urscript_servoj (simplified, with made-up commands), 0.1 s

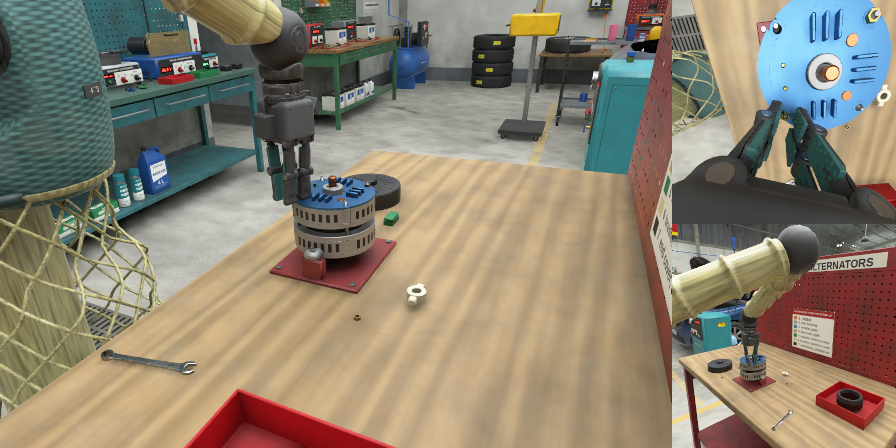R joints 126 46 42 117 -76 -62 11, 653 -238 151, 0 -1 -100, 72 -69 1, 17. Torso joints 701. Camera 802 -954 424, -10 90 -42, 100 9 -4
servoj([2.2043, 0.7954, 0.7275, 2.0495, -1.3232, -1.0825, 0.1981])
rq_move(215)
set_torso([0.701])

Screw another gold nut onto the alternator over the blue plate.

servoj([2.1776, 0.8143, 0.7600, 2.0426, -1.3421, -1.1047, -0.1942])
set_torso([0.702])
